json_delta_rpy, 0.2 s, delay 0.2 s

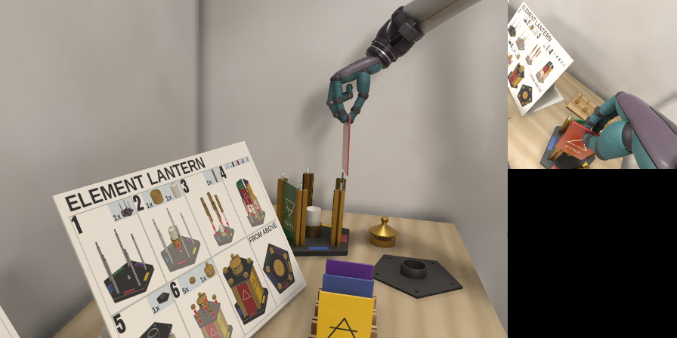R 451 -215 1101, 2 19 -98, 98 18 5, 0, tips 15 39 124, 24 52 125, 6 52 125, -10 43 56, -22 42 51. Base. Camera 432 821 1255, 20 -94 -26, -98 -21 3

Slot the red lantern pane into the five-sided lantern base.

{"arm": {"position": {"x": 0.1, "y": -0.5, "z": -0.1}}}
